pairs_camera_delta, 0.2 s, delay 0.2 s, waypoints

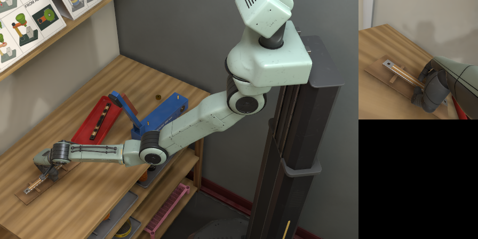R -534 229 1869, -1 68 73, -76 -48 43, 6, tips 22 37 128, 24 72 130, 8 52 79, -13 49 71. Base. Camera 1531, 0 -69 -73

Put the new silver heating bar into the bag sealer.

position x=+7 y=-41 z=-46 rotation rx=-0.1 ry=-0.7 rz=-0.2 grip=-6 thumb thumb_x=+1 thumb_y=+6 thumb_z=-2 index index_x=+1 index_y=-6 index_z=-2 middle middle_x=+0 middle_y=+1 middle_z=-3 ring ring_x=+0 ring_y=+1 ring_z=-3 | base forward=+0 left=+0 turn_left=+0.0
